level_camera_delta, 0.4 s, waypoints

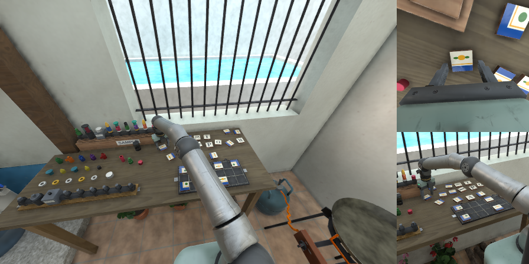R -253 675 677, -5 100 6, 85 1 53, 66. Camera 704, 0 63 78, 100 0 0

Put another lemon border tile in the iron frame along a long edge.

R495504505501501500500
